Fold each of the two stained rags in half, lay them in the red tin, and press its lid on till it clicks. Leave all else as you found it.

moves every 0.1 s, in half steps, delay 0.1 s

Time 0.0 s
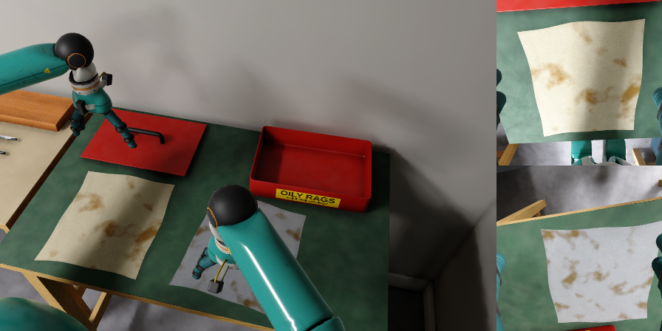C549 R494681338500600499406500533126t500425646i512574647m488574647e526631271 L413674429500600500594500466126t500575645i512426647m488426647e347629396

hold
B501498500
B504494500
B509489500
B513484500
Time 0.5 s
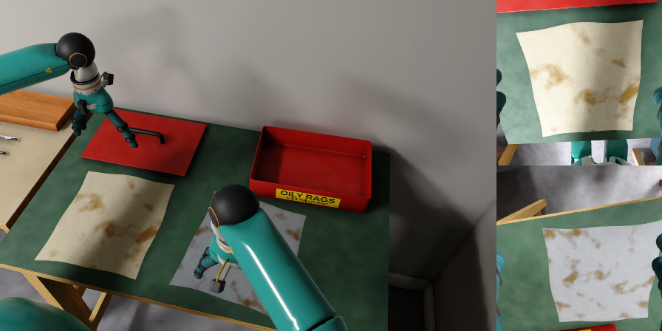C549 R495681338500600499406500533126t500425646i512574647m488574647e527631271 L415674429501600500594499466126t500575645i512426647m488426647e348629396

B517479500
B520474500
B523470500
B525467501
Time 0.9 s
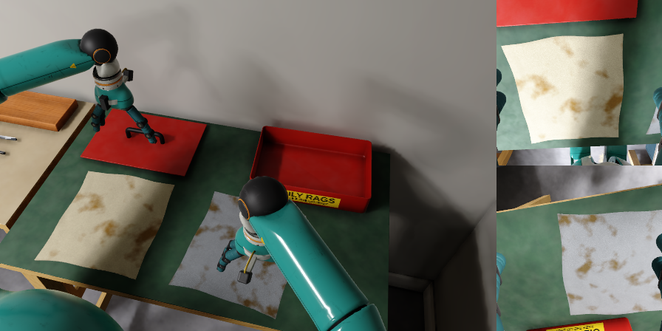C549 R507681342500600499406500533126t500425646i512574647m488574647e537631275 L427674433501600500594499466126t500575645i512426647m488426647e359629400

B527466501
B528465500
B528464500
B527465500
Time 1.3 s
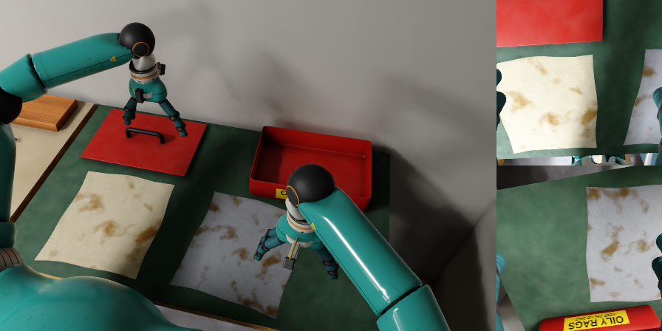C549 R528681349500600499406500533126t500425646i512574647m488574647e560631283 L447674440500600500594499466126t500575645i512426647m488426647e382629407

B526466500
B524469500
B522472501
B519476501
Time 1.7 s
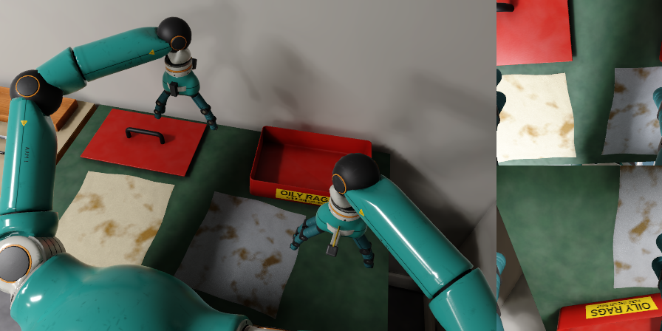C549 R545681355500600499406500533126t500425646i512574647m488574647e577631288 L464674446500600500594500466126t500575645i512426647m488426647e398629413

B515480500
B511485500
B507491500
hold
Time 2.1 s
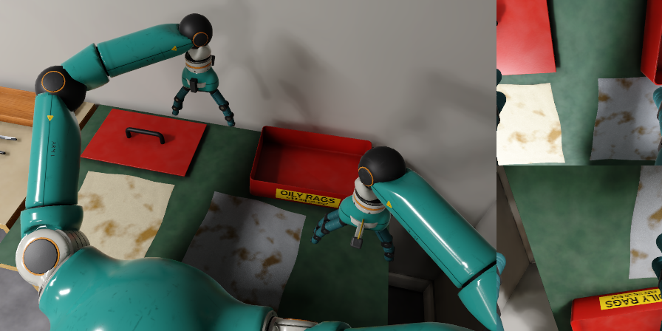C549 R553681357500600499406500533126t500425646i512574647m488574647e584632291 L472674448500600500594500467126t500575645i512426647m488426647e406629415

hold
hold
hold
hold
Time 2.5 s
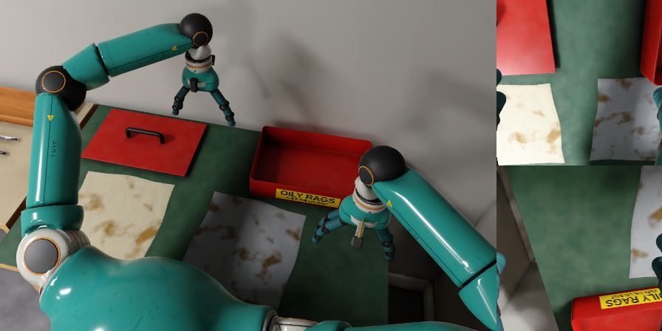C549 R553681357500600499406500533126t500425646i512574647m488574647e585631291 L472674448500600500594499467126t500575645i512426647m488426647e406629416

hold
hold
Rt500503500i500497500m500497500 L486504493500492500500t500497500i500503500m500503500
Rt500512500i500489500m500489500 L470508486500484500500t500488500i500512500m500512500
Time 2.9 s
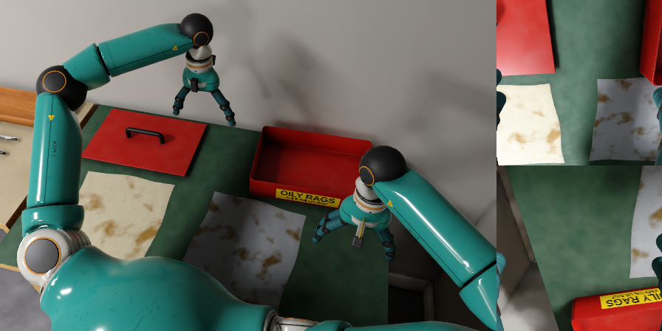C549 R553681358500600499406500533126t500425646i512574647m488574647e585631291 L472675448500600500594500467126t500575645i512426647m488426647e406629416

Ri500488500m500488500 L444512478500470500500t500488500i500512500m500512500
Rt500510499i500489499m500489499 L421516469500458500500t500490500i500511500m500511500
Rt500507499i500490499m500490499 L409520462500450500500t500493500i500511500m500511500
Rt500506500i500489500m500489500 L406522458500448500500t500494500i500511500m500511500
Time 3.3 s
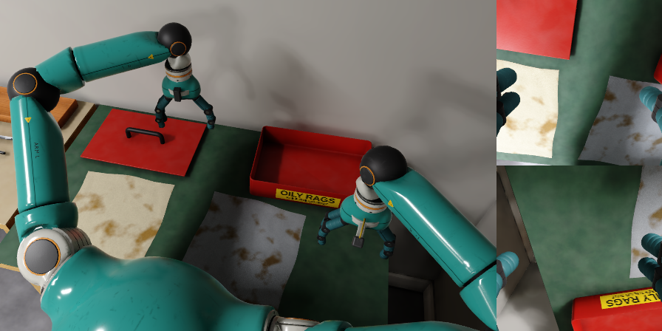C549 R553681358500600499406500533105t500438646i512560647m488560647e585632291 L458678443500600500600500492105t500562646i512440647m488440647e393629413

Rt500506500i500488500m500488500 L406522458498448500500t500494500i500511500m500511500
Rt500506500i500494500m500494500 L405522461498448500500t500494500i500509500m500509500
Rt500507500i500495500m500495500 L405522461498448500500t500493500i500504500m500504500e407542464
Rt500508500i500497500m500497500 L402522459498448500500t500492500i500503500m500503500e410548459
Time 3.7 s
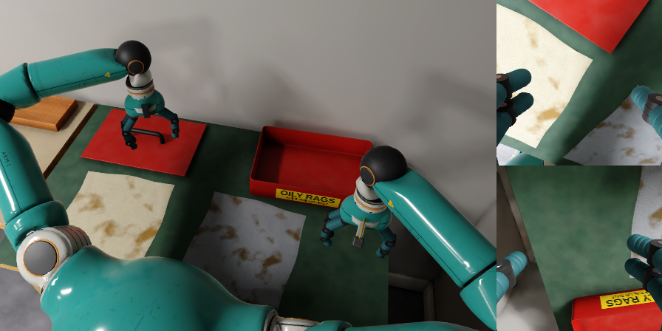C549 R553681358500600499406500533086t500445645i512549647m488549647e585632291 L437683434501600500595499532086t500555646i512452647m488452647e371633406

Rt500500501i500496500m500496500 L405522461500448502500t500501500i500502500m500502500
Rt500511500i500487499m500487499 L407522460500448502500t500490500i500512499m500512499
Rt500503500i500499500m500499500 L407522460498448500500t500497500i500501500m500501500
Rt500502499i500500501m500500501 L405522461498448500500t500498500i500501500m500501500
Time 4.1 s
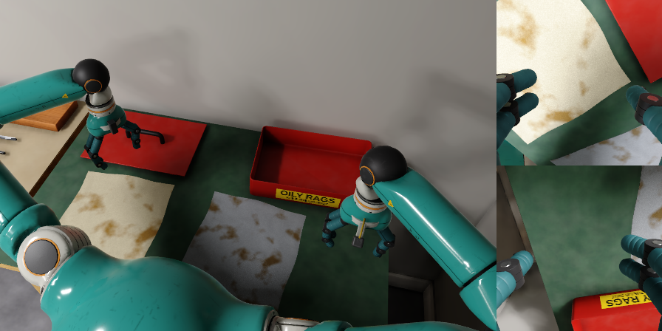C549 R553681358500600499406500533068t500455646i512540646m488540646e585632291 L414688424501600501572499570070t500546646i512459647m488459647e348646391

Rt500499500i500505501m500505501 L403522461499448502500t500500499i500495500m500495500
Ri500503500m500503500 L407522460499448502500e444546417
L408520460500450500500e454540410
L416520464500454500500e465532412
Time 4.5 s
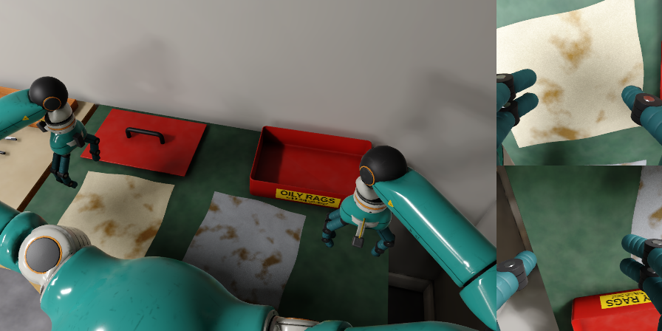C549 R553681358500600499406500533074t500453646i512545647m488545647e585632291 L395693416500600500543500590074t500546645i512455647m488455647e337654378

L436514474499466502500e475518430
L459510483499478502500
L482504492
L496500499500496500500
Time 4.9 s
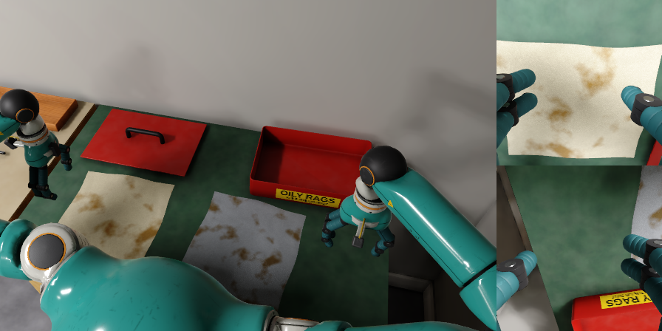C549 R553681358500600499406500533075t500454646i512545647m488545647e585631291 L383696411500600500521500598074t500546645i512455647m488455647e331660361

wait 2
L500500500
hold
R500498502502500501500
R501496506503502503500
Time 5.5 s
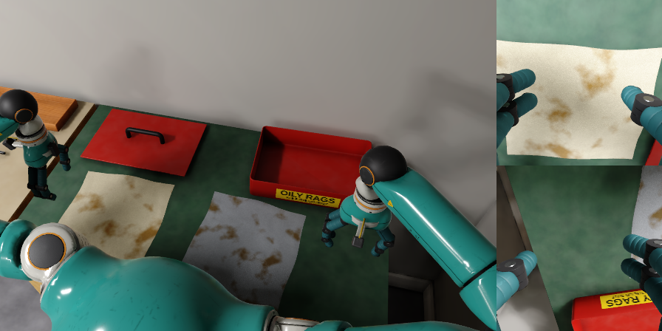C549 R553681358500600499406500533075t500454646i512545647m488545647e585631291 L383696411500600500521500598074t500546645i512455647m488455647e331660361

R504496507505504505500
R504494509507504504500e505510495
R505492511508504506500e505510495
R503490514508504508500e509514496
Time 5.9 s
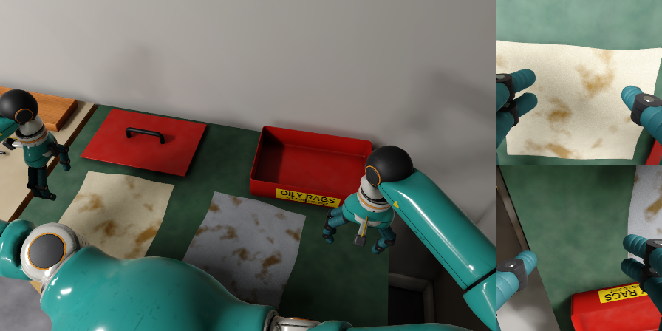C549 R554680359497600503406496535075t500454646i512545647m488545647e587634291 L383696411500600500521500598074t500546645i512455647m488455647e331660361

R504488518511504512500e514520497
R507488521513506511500e514522499
R505486523513506513500e515526501
R504484526513506513500
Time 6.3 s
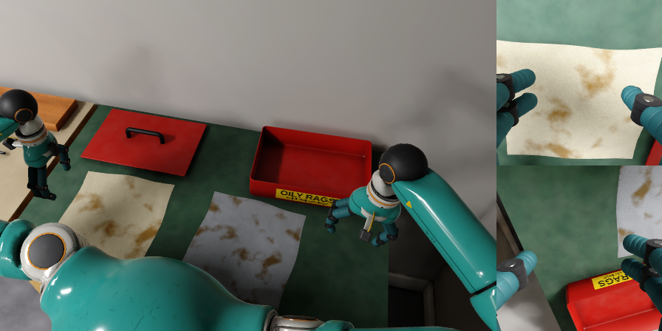C549 R554677363489599511408486538075t500454646i512545647m488545647e589638290 L383695411500600500521500598074t500546645i512455647m488455647e331659361

R504482528514506515500
R503480530514504517500e519532512 L500500500
R502480534514504517500e518530516
R498478537514504517500e517528521
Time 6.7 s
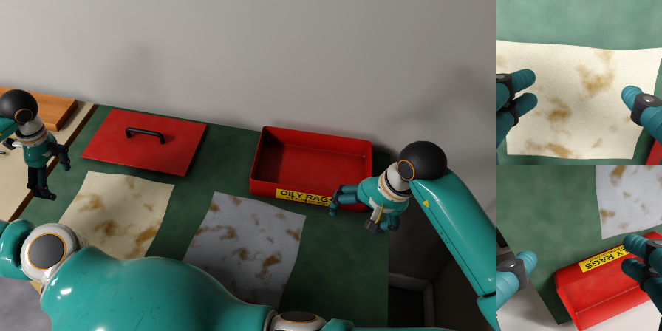C549 R555673369478595522412471539075t500454646i512545647m488545647e593644291 L383695411500600500521500598074t500546645i512455647m488455647e331660361

R495476538514502517500e516528525
R492474543514500517500e514526532
R490474545512500518500e514526536
R484470547512498518500e511520540
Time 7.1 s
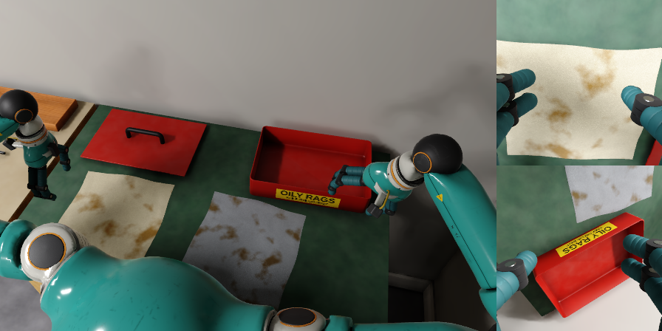C549 R554668378467589532418456537075t500454646i512545647m488545647e597650297 L383696411500600500521500598074t500546645i512455647m488455647e331660361

R480468548512498516500e508514543
R474464549512498516500e504506551
R469466550509496514500e500500553
R459510555500492500500e497502568
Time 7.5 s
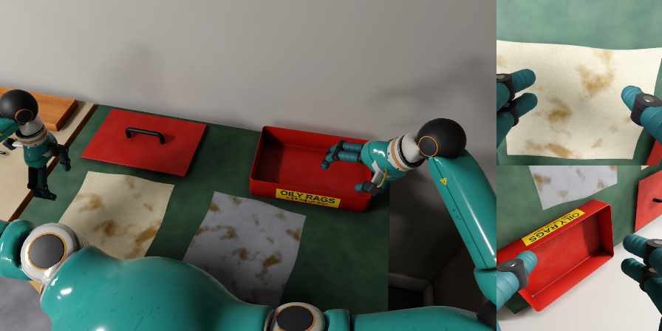C549 R548660390454580539425442530075t500454646i512545647m488545647e598654311 L383696411500600500521500598074t500546645i512455647m488455647e331660361

R446564560490488484500e492502588
R426562560494472483500e483504605
R408526556504456491500e474504609
R399508550507450494500e462500611
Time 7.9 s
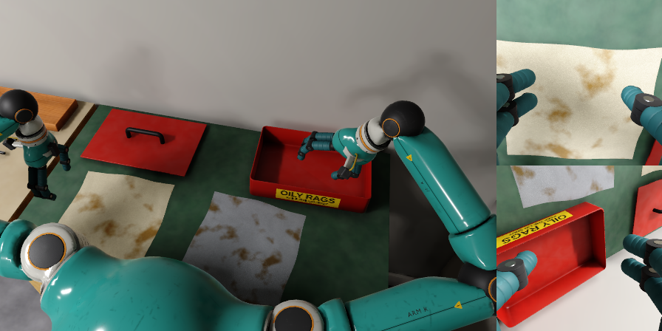C549 R537668401456584531417448522075t500454646i512545647m488545647e597654327 L383696411500600500521500598074t500546645i512455647m488455647e331660361

R391506544507450494500e453494605
R387508536508450492500e443488599
R383508527508450490500e435486593
R383510519508452490500e426480587
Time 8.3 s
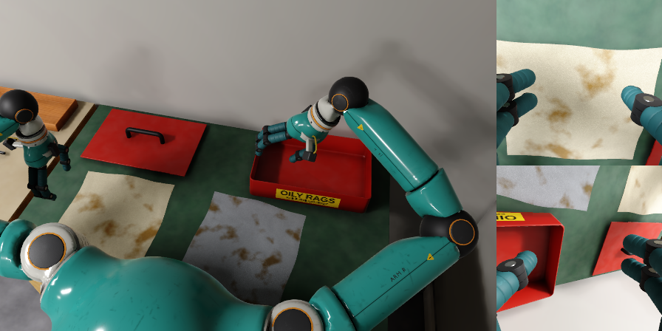C549 R514670411451586516413453487075t500454646i512545647m488545647e586653351 L383696411500600500521500598074t500546645i512455647m488455647e331659361

R384514513509454488500e423478575
R386518506509454486500e415476569
R389520499509456486500e413474559
R394522494509458484500e409476552
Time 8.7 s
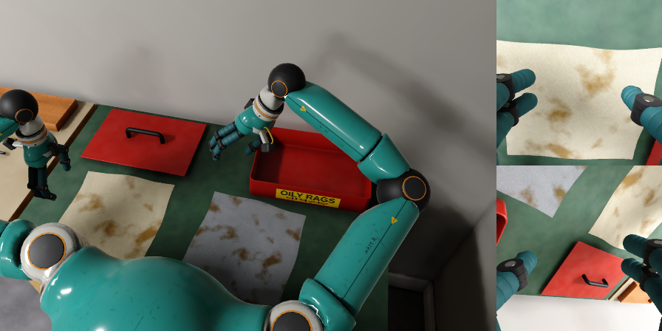C549 R488673414456590504420463453075t500454646i512545647m488545647e569648368 L383696411500600500521500598074t500546645i512455647m488455647e331660362

R401524488509460484500e411474541
R406528483509460484500e410478535
R412528482509462484500e414480526
R419530480508464482500e412480520
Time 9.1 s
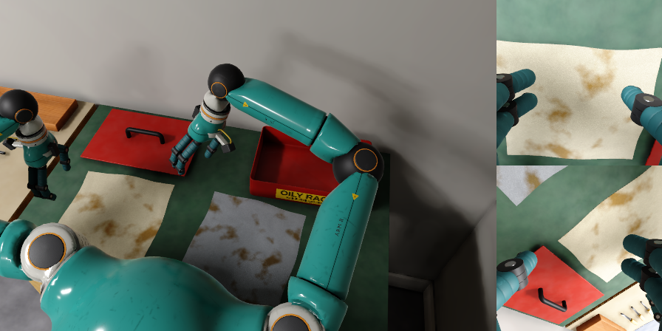C549 R466679411468595497435476428075t500454646i512545647m488545647e549643378 L383696411500600500521500598074t500546645i512455647m488455647e332660362

R427530478506468482500e417482513
R435530478507470484500e422484508
R444530478507472486500e431488504
R450528479507476486500e436490500
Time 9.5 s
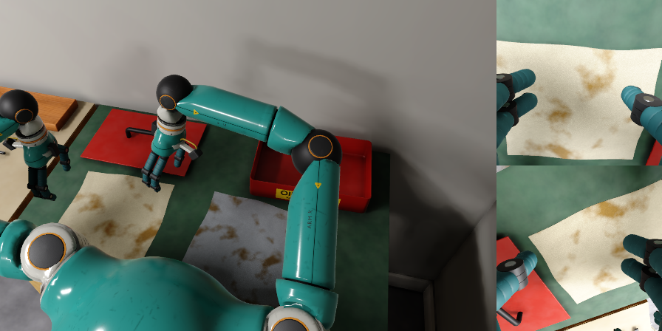C549 R450686407482598495453487412075t500454646i512545647m488545647e530639381 L383696411500600500521500598074t500546645i512455647m488455647e331660362

R456528479505478487500e440494499
R463524482506480488500e446494498
R470522484506482488500e456496496
R474520487504486491500e462496495
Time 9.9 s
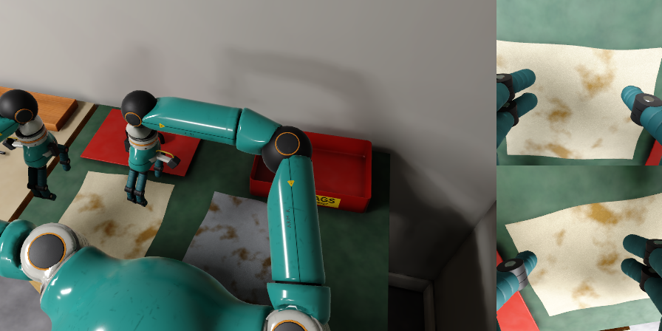C549 R441692402493600497468495405075t500454646i512545647m488545647e516637381 L383696411500600500521500598074t500546645i512455647m488455647e331660362

R479516488503488493500e468496495
R486512491503490495500e476494495
R490508494503494495500e485500497
R495504497e491500498
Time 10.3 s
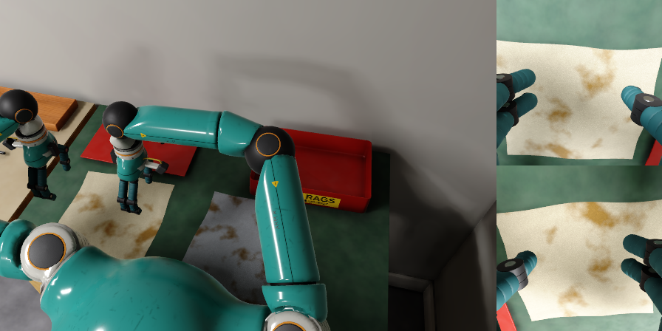C549 R436695400499600500478499403075t500454646i512545647m488545647e509636380 L383696411500600500521500598074t500546645i512455647m488455647e331659361

hold
R500500500
hold
hold
R502520500 L500520498
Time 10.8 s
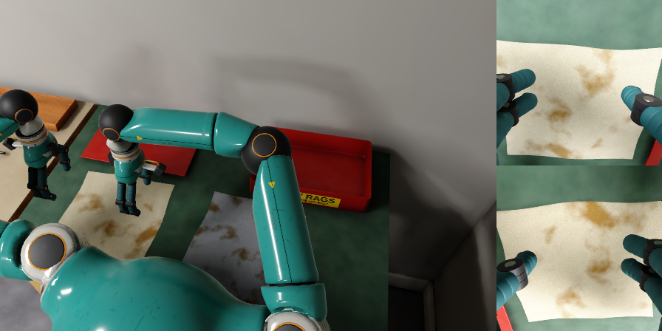C549 R436696400500600500479500402075t500454646i512545647m488545647e508636380 L383696411500600500521500598074t500546645i512455647m488455647e331660361

R503544497498498500500 L501544498
R507570494 L503570495498500500500
R509588494 L503586493
R509590494 L502590491e498502484
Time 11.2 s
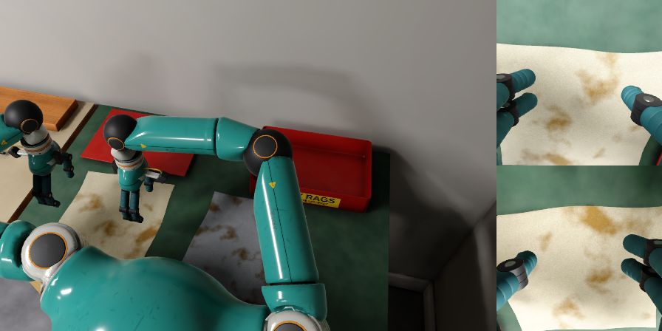C549 R437707399500600499479499402075t500454646i512545647m488545647e510643383 L383707410500600499521501598075t500546645i512455647m488455646e331660358

R507582494498500500500 L501582494e498506490
R503562497 L501560496500500500500e500502498
R501540498 L501540498e500498502
R500524498 L500524498
